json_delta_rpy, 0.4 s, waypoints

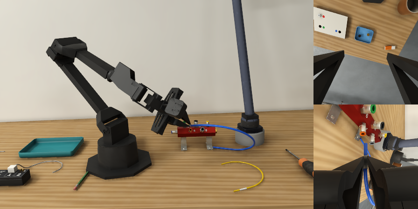R 74 -241 116, -23 74 -63, -35 54 77, 5. L 300 467 321, 2 -5 -100, -2 100 -5, 66. Camera 981 -438 437, -96 11 -26, 13 99 -6

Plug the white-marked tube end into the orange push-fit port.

{"right": {"position": {"x": -7.4, "y": 2.1, "z": -5.7}, "rotation": {"roll": 7.9, "pitch": -6.8, "yaw": 0.2}, "grip": 0.00}, "left": {"position": {"x": -0.1, "y": 0.0, "z": 0.0}}}
